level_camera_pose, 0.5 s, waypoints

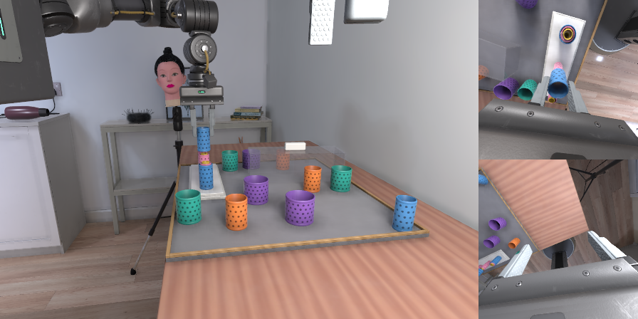R 72 -40 235, 0 100 0, -6 0 -100, 110. L -99 142 791, 0 100 0, -99 0 -15, 34. Camera 1094, 0 27 96, 100 1 0
R518490309500600500494500400110 L475536448500600500401500485034

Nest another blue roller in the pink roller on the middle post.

L475542448500600500401500485031
